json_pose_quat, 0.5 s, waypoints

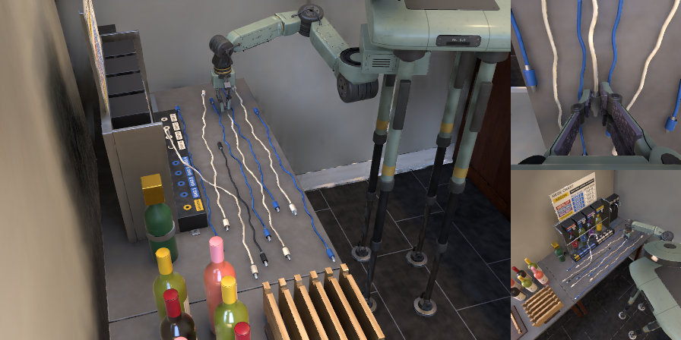R 708 -124 826, 2 -3 -100, 93 36 1, 14. Base. Camera 381 1640 1924, 10 -78 -62, -99 -10 -3
{"arm": {"position": [0.708, -0.124, 0.826], "rotation": [0.014, 0.567, 0.824, -0.006], "gripper": 0.014}, "base": [0.000, 0.000, 0.000]}

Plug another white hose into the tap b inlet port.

{"arm": {"position": [0.731, -0.083, 0.916], "rotation": [-0.195, 0.595, 0.764, 0.153], "gripper": 0.000}}
